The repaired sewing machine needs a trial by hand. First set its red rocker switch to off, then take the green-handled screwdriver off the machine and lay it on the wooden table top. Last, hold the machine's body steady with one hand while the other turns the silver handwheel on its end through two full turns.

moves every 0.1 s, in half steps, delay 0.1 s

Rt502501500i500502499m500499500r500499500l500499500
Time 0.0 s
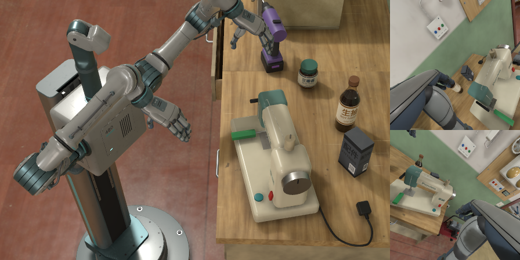C551 R464824518501600500596499473093t515490622i521603619m504605623r487605619l472601598e378809471 L527817590500600500404500527093t515510622i521397619m504395623r487394619l472398598e487835651

Rt500516500i501511495m500486501r499499500l500489505
Rt498521502m500480501r499487503l497489505
Rt498535503i501511495m499483502r497480504l494489505
Rt501542498i501506497m499480498r497479503l497483504
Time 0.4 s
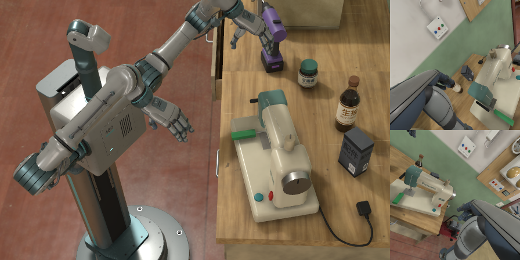C551 R464824518501600500596499473081t514506623i522613615m504590624r487599621l470592603e378809471 L527817590500600500404500527093t515510622i521397619m504395623r487394619l472398598e487835651

Rt505544491m500480497r499479501l498482504
Rt506539486m501481496r501480499l501483502
Rt505526487m501481494r502480498l504484500
Rt504517489m501482493r503481496l506485499
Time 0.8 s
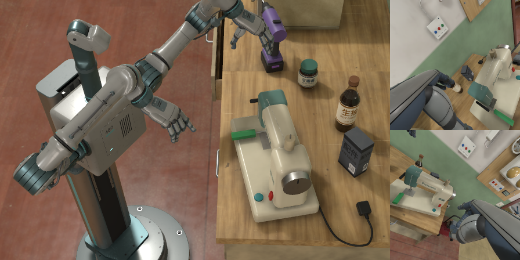C551 R464824518501600500596499473022t519555615i523617613m504568621r485572623l467572607e378809471 L527817590500600500404500527093t515510622i521397619m504395623r487394619l472398598e487835651

Rt503512489m501483491r503481494l506485498
Rt503511486m501484490r503482493l506485496
Rm501485489r502482491l506486495
Rm501486488r502483490l505486494
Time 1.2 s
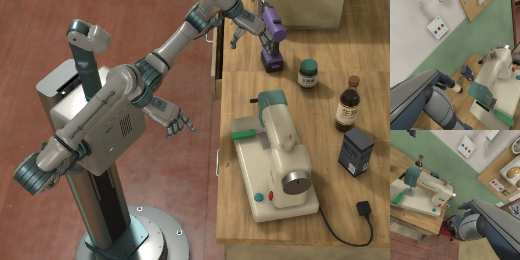C551 R464824518501600500596499473000t523572601i523617613m505546610r489549616l475554604e378809471 L527817590500600500404500527093t515510622i521397619m504395623r487394619l472398598e487835651

Rm500487487r502485489l505487493 Lt500499500i500501500m500501500r500501500l500501500
R504510497501498498500m500489486r502489491l506488491 L496508498500504500500t500489500i500510503m500511500r500511500l500508504
R512524493500496496500m500493488r501493492l505491492 L494518495501510498500t500486502i500506502m500504501r500506500l500504502
R524546483499490493500m500496491r501496494l504494493 L489536490501520498500t500496500i500503501m500504500
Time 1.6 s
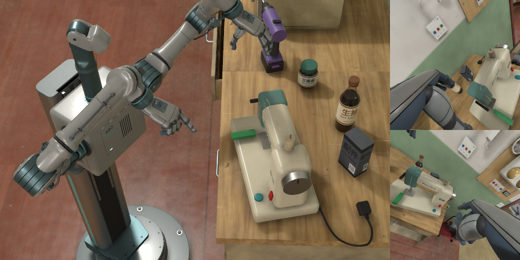C551 R464825518502600500596498474000t524574596i523617613m505531595r491531604l480537595e378809470 L526818590500600500404500530089t515505622i521401621m504400623r487400620l472402600e487836652

R536572475501486489500m500499492r500498495l504496494 L482556487503528499500t500497500i500503501m500504500r500504500
R542586471502484487500m500500493r500498495l504498495 L478566485504534497500t500500499m500503499r500504500l500503502
R543588470500482487500r500498495l503498495 L477568483502536496500m500504500
R542590471501482485500m500500497r500498494l503498495 L475568484501536498500t500488500i500507501m500503500
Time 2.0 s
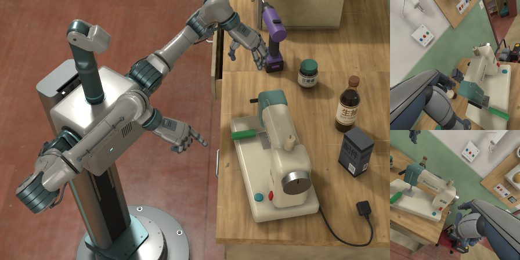C551 R473841512510600500598490484000t523574596i523617613m505529585r491528597l482532589e379818463 L522831587503600502413502550079t515499622i521405622m504404623r488405620l472404601e487845655

R544590472501482485500r500499494l504499495 L474568485501536498500t501469497i499516502m500509500
R543588470501482485500r500499494l503499495 L475568484503538499500t500491500i500505501m500503500
R543588470501482485500r500499494l503499495 L476568484504538497500t500510500i500495499m500499500
R543590470501482485500r500499494l503499494 L476568484502536496500
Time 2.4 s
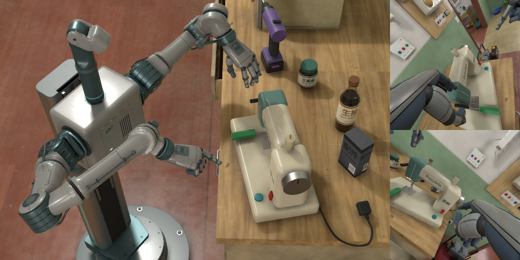C551 R483860505520598503598480498000t523574596i523617613m505529584r492526590l482531584e378832455 L516846583505600503431502572053t515481622i521415623m504410623r488406620l472406602e484858660

R545590470501482485500r500499494l503499494e502564481 L476570484502536496500i500493499m500497500e470546517
R545588470501482485500r500500494l502499494e505562485 L478572485504536497500
R543590470500484487500r500500494l502499494e508558488 L482578487504536497500
R543586474500484487500r500501494l502499495 L488582488503534495500
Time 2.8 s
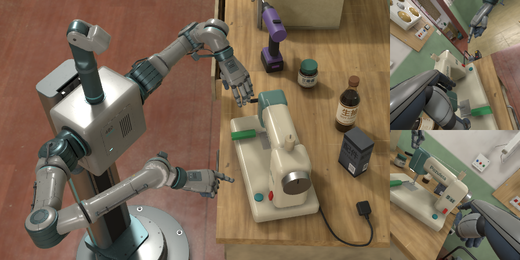C551 R493880499530595506594469511000t523574596i523617613m505529583r492525583l482529578e379845451 L512862580509600503454501589077t515498622i521406622m504406623r488406620l472406602e478868664

R545588479500484487500 L494592493503532493500e463558507
R545582488499488488500 L502592496503528493500
R547580498500490491500e536528504 L509592500502524490500
R545572513501494494500e547524509 L516588503503520488500e456536508
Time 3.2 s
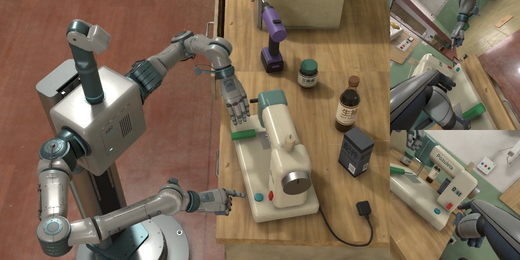C551 R503898495537592509590461522000t523574596i523617613m505529583r492526578l482528574e384855450 L511881578515599503476501597077t515499622i521406622m504406623r488406620l472406602e470880666

R543564525 L520586505503518488500
R535550528 L515572505504514491500
R525536521 L512550503503510495500
R515518510 L508526502
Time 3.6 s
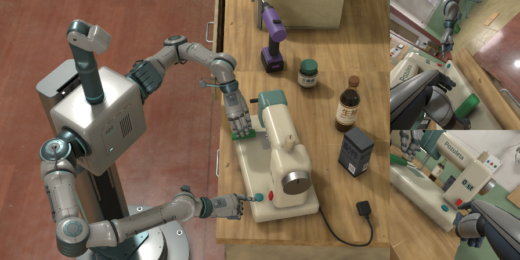C551 R512911500539592510589460523000t523574596i523617613m505529583r492526578l482528574e394861452 L515898579523597503489500599077t515499622i521406622m504406623r488406620l472406602e462886667

R505508504 L502510501501502498500
hold
R500500500
L500500500
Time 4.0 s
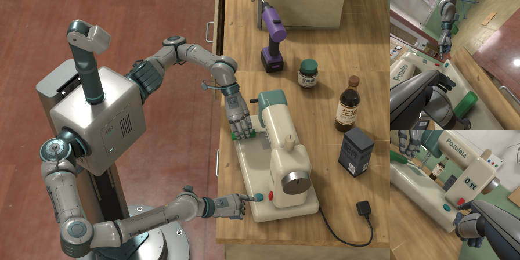C551 R513913501539591510589460523000t523574596i523617613m505529583r492526578l482528574e397864453 L516900579524597503491500600077t515499622i521406622m504406623r488406620l472406602e460887668

hold
hold
R507500503
R520500505
R531502508
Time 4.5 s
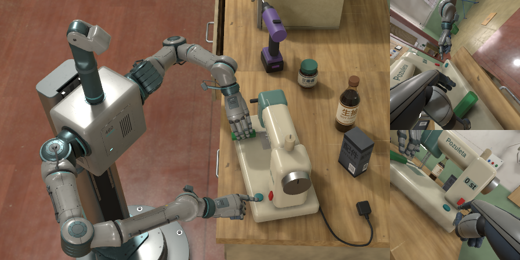C551 R514913501539591510589460523000t523574596i523617613m505529583r492526578l482528574e397864454 L516900579524597503490500600077t515499622i521406622m504406623r488406620l472406602e460887668

R540504510
R536506508
R527508504
R517508501
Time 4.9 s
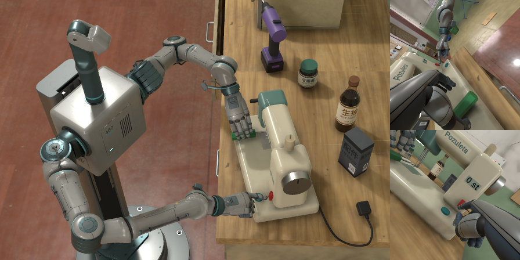C551 R522914503539592510589460523000t523574596i523617613m505529583r492526578l482528574e405863456 L516901579524597503490500600077t515499622i521406622m504406623r488406620l472406602e460887668

R513506502i499502498
R511504501i499505497
R508502502500500500500i499509494e507492503
Ri499509494e504488502
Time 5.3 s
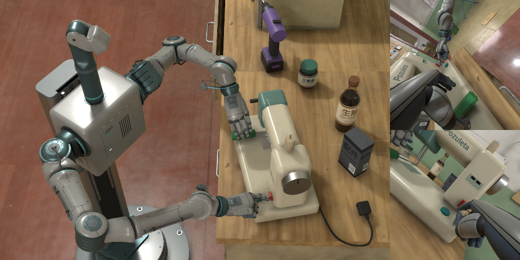C551 R524915503539591510588459523000t523574596i523613615m505529583r492526578l482528574e407864458 L515900579524597503490500600077t515499622i521406622m504406623r488406620l472406602e461887668

Ri499510494
Ri499512492
Ri500515491
Ri501512493 Lt500499500i500501501m500501500l500501500
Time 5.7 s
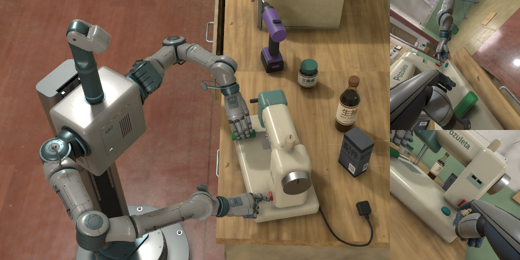C551 R524916503539591511588460523000t523574596i522614614m505529583r492526578l482528574e408863458 L515900579524597503490500600077t515499622i521406622m504406623r488406620l472406602e460887668

R498492499t500499500i501509495 L503506499t500495500i500505501m500504500r500504500l500504502
R490488498i502509495 L503514499l500503501
R475480492i502509495 L503524499i500505501m500504500r500504500l501500500
R456470486t500500499i502508495 L503534499t500497500i500505501m500505500r500504500l501503501
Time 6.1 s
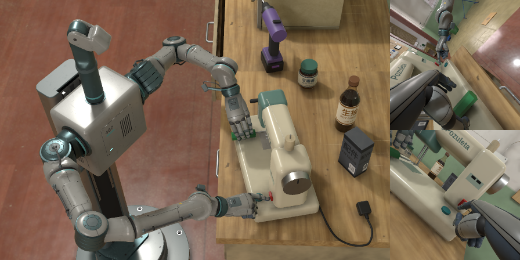C551 R523915503539592510589460523000t523574596i523619612m505529583r492526578l482528574e406862457 L516903579524597503490500600070t515495622i521411623m504410623r488409620l472409604e460887668

R443466475i500501500 L503536499500498500500i500505500m500505500r500504500l500504501
R440460463t500500499i499496503e432464476 L504532500m500505500r500504500
R451464463t500500499i499494504e443462484 L504524500t500498500m500505500r500504500
R467474476t500500499e461458493 L504514500t500497500i500504500m500505500r500504500l500499500
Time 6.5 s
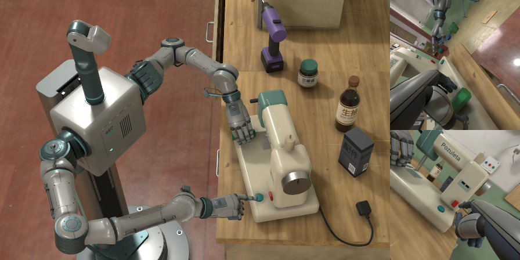C551 R511907496540591510588459523000t524574595i524621610m505529583r492526578l482528574e394857453 L517910579524597503489500599062t515492622i521416623m504415623r488413620l472413605e458889668

R484484488t500500499 L504508502i500506500m500505500r500505500l500498500
R494496495t500500499 L502504501t500497500i500506500m500505500r500505500l500499500
Rt500500499 Lt500496500i500505500m500506500r500505500l500503501
Rt500500499 Li500505500m500506500r500505500l500504501
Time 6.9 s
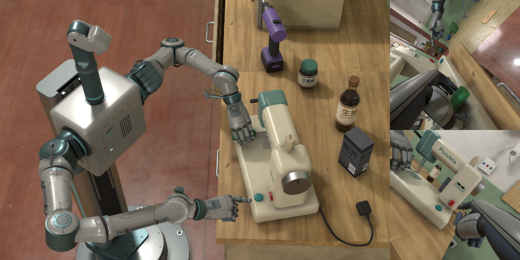C551 R507904494539591510588459523000t524574594i523618612m505529583r492526578l482528574e389851452 L517911579524597503490500599052t515489622i521422623m504421623r488419620l472412605e457889668

Lt500496500i500505500m500506500r500505500l500504501
Rt501500499i500501499 Lt500496500i500505500m500506500r500505500l500504501
Rt508504502i501507496m500507514r499501505l502501500 Li500505500m500506500r500505500l500501500
Rt519511500i502511492m499544539r496522530l498507512 Lt500497500i500505500m500506500r500506500
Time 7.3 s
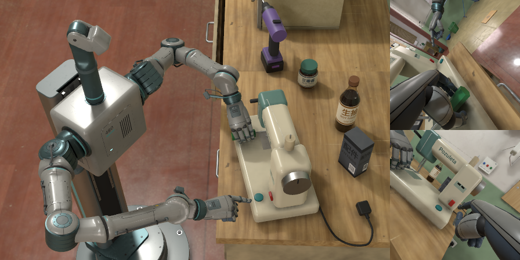C551 R507904494539591510588459523000t524574593i523618612m505529583r492526578l482528574e389851452 L517911579524597503490500599041t515484623i521428623m504429623r488425620l472417606e458889668

Rt526517495i503518484m499595531r492569540l489533528 Lt500496500i500505500m500506500r500506500l500501500
Rt524521486i502514487m499605505r492598520l481567522 Lt500495500i500505500m500506500r500506500l500499500
Rt515521480m500578481r494590491l481581497 Lt500494500i500505500m500506500r500506500l500498500
Rt504516483r498553478l488562481 Lt499494500i500505500m500506500r500506500l500499500
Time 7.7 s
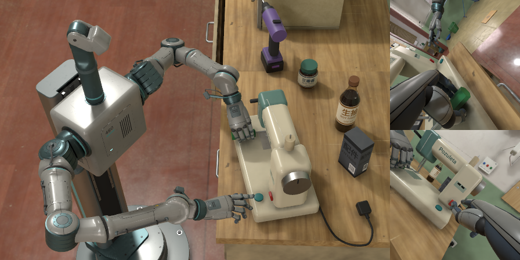C551 R507904494539591510588459523023t554592588i526636597m504625617r484602617l467573604e389851452 L517911578524597503490500599030t516480623i521434623m504436623r488432620l472417606e458889668

Rt500508489i501503496r499520486l496531481 Lt499494499i500505499m500506499r500506500l500502501
Rt498502497m500507493r500508492l500508493 Lt500499499i500505499m500501499r500506500l500504501
Rr500505495l501503496 Lt500499499r500506500
Rt500500501r500505495l500502498 Lt500495499i500499500m500502499r500506500l501510502
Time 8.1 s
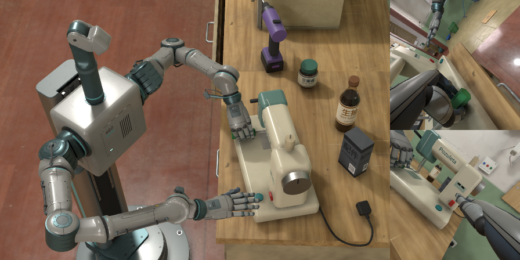C551 R507904494539591510588459523024t555604574i527639593m504647600r483638597l460618584e389851452 L517911578524597503490500599024t515478622i521439622m504439623r488439620l472418606e458889668

Rm500501498r500503497 Lt501486497i500501500m500505499r500504500l501521501
R501498498502500501500 L497496501t502477493i500507498m500507498r500503499l500522501
R504494495506502501500 L494488499t502473491i500512497m500508497r500505498
R508486488514508504500t501500500l500500499 L489478508500502500500t500476491i499514496m501509496
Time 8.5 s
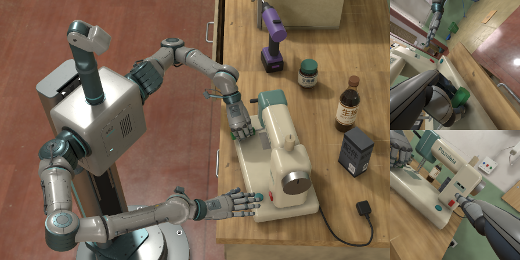C551 R508904494539591511589459522025t556604574i527640593m504649597r483641593l460620581e389851452 L517911579524597503489500599021t517474622i521437623m504440623r487442620l472439608e457889668

R510480483521512508500 L488470525500504500500t500476492m501510496
R514476480525514508500 L490476553500506500500
R516474476527516508500 L499490581500510500500
R516470476531516510500t498501500l500499500 L506498598500512500500
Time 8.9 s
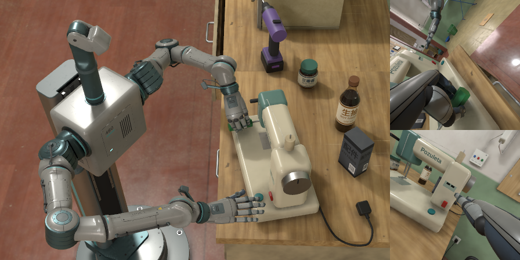C551 R510899490536590523592461507026t557603574i527640593m504649597r483641593l460621581e390849452 L515906587524597502493500600020t517474622i520438622m504440623r487443620l472442608e453890668

R517472477531516510500 L507500601500512500500
R518472475531518510500 L507500601500510500500t499476491m500509496
R516472475531518510500t500500501 L507500601502510501500
R516472475531516510500t501499500l500499501 L506510594502512501500e472476509
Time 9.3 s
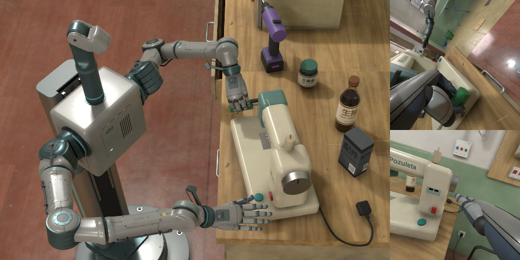C551 R514893486534585540594469487025t555604574i527640593m504649597r483641593l460620581e390849452 L517906608525597499502501600020t517474622i520438622m504441623r487443620l472442608e440892670

R516474475531516510500l500499502 L506526585502514501500
R516474476529518509500t499501500 L503550559502512501500t498476491
R516474476529518509500t498501500 L501574527502510501500
R516474476529516509500t499500500l500501499 L499574506503508499500
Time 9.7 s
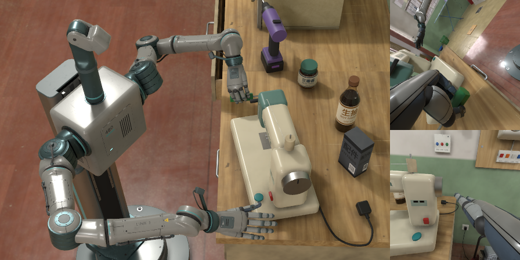C551 R517886481534577554593481469026t556604574i527640593m504649597r483641593l460619582e392850452 L518914624524597497511501599020t517474622i520438622m504441623r487443620l472442608e435888671

R515478478526516510500 L500556500
R510482483521512508500t500500501 L501534498500502500500t497476491
R507486490514508504500 L500518500
R504494495508504502500t500501500 L500506500
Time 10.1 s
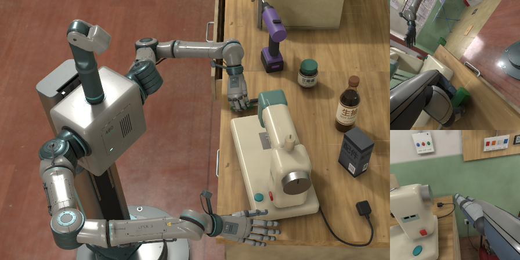C551 R520881477535568564590494458026t556603575i527640593m504649597r483641593l460620581e394851453 L518925624524597496515500599020t516474622i520438622m504440623r487443620l472442608e433890670

hold
hold
Rt497501500
Rt499500500i500500501m500500501
Ri498498503
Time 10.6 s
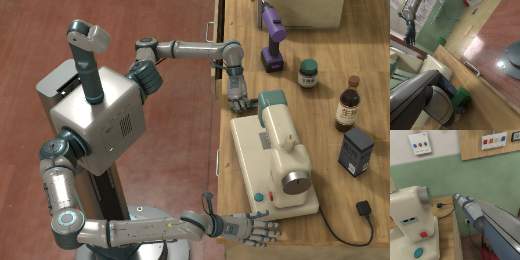C551 R520881477535567566590495457026t556604574i527640593m504649597r483641593l460620581e394851453 L518925624524597496515500599020t515475622i520438622m504440623r487442620l472442608e433890670

Ri497498503m500500501
Ri497497504 Lt497476492r501505498
Rt501500500i499493507m500501498
Ri500493507m500502497
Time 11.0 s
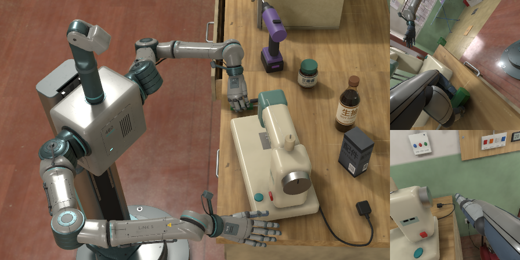C551 R520881477536567566590495457025t556604574i524638596m504650598r483641593l460620581e394851453 L518925624524597496515500599020t515475622i520438622m504440623r487442620l472442608e433890670

Ri500493507
Ri499492506
Ri499492506 Li501511497
Ri499492506
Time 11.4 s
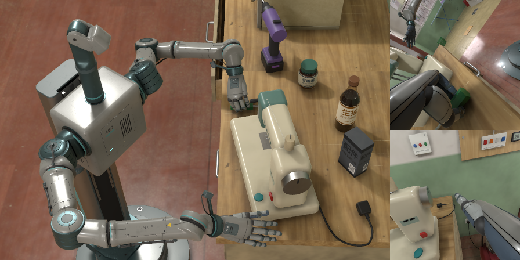C551 R520881477536567566590495457022t557604574i524629604m504651595r483641593l460620581e394851453 L518925624524597496515500599020t515475622i520439622m504441623r487442620l472442608e433890670

Ri500493505
Ri500493505
Ri499491505
Ri499491505 Lt497476492i499510497r501505498
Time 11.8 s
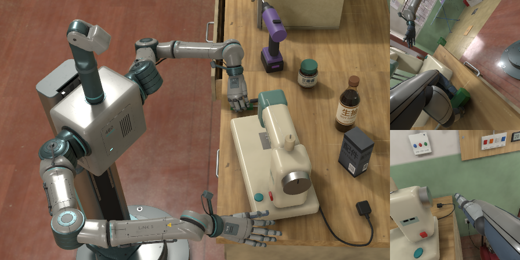C551 R520881477536567566590495457017t556604574i523619611m504652595r483641593l460620581e394851453 L518925624524597496515500599020t515475622i521439622m504441623r487442620l472442608e433890670

Ri499491504 Lt498488497i499505499m500504498r501502499
Ri500491504 L500498500t500501500i500499500m500499500r500499500
Ri500491503 L500490500t500502500i501497500m500497500r500498500l500497500
Ri500492503 L500478500t500504500i501495500m500496500r500496500l500496500
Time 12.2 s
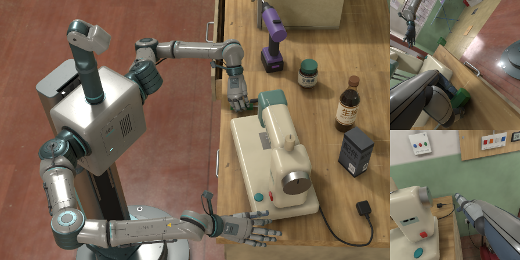C551 R520881477536567566590495457011t556604574i522609617m504652595r483641593l460620581e394851453 L518925624524597496515500599022t514476623i521439623m503440623r487441620l472442608e433890670

Ri499492502 L499456497500498500500t500509499i500487500m500489499r500487500l500484500
Ri499494502 L495432496500496500500t501519499i500476501m500475500r500474500l499473497
Ri499494502 L491412491500488500500t501527499i500468498m500467500r500469500l498469494
Ri500495502 L485400484497480501500t500525500i500471496m501471501r500467499l499475493
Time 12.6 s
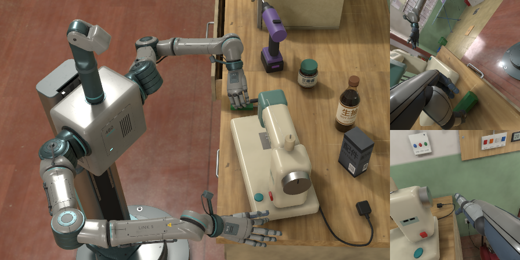C551 R520881477536567566590495457006t557604574i522599620m504652595r483641593l460620581e394851453 L518915623524597497513500599044t515485622i522426623m503428623r487428620l472428608e434888671

Ri500493502 L481394480497478501500m501479500l501486495
Ri500491502 L480394477497476501500m500489499l501490495
Ri500490501 L480392477496476500500
L479392479497476501500r500499500
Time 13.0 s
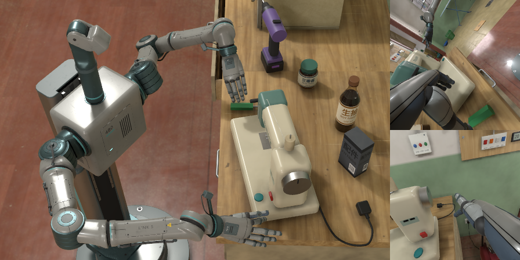C551 R520881477536567566590495457003t556604574i521591622m504652595r483641593l460620581e394851453 L514893620524597500497501600093t515510622i522397619m504397624r487396619l472403601e436888671

Ri500495500 L479394479497476501500e542474509
L482394478497476501500
L482394478497476501500
L482394478497476501500
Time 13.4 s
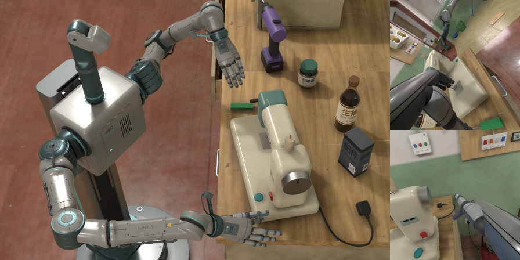C551 R520881477536567566590495457000t556604574i521583623m504652595r483641593l460620581e394851453 L509869615524597503478503598093t515511622i522397619m504395623r487395619l471399599e446883673

L483394474496474500500
L490398469496470500500
L506420459497468501500
L523446447497466501500
